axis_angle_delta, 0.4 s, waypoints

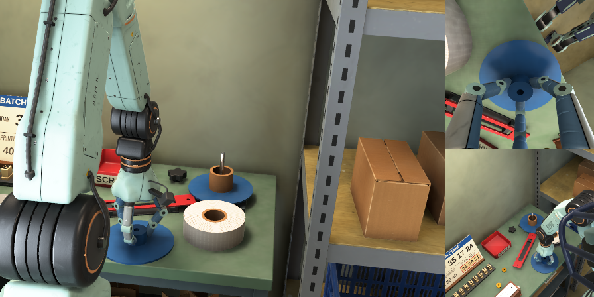R 323 -77 25, 0 0 -100, -26 97 0, 33, tips 0 -23 146, 22 14 146, -20 13 146. Base. Camera -643 -159 659, 91 -8 -41, -6 -100 5

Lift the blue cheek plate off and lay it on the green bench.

position: 0.0 0.0 -0.1; rotation: -0.01 0.10 -0.99 0.5; gripper: 3.4; thumb: 0.0 -0.2 0.0; index: 0.1 0.1 0.0; middle: -0.2 0.1 0.0
base: 0.0 0.0 0.0
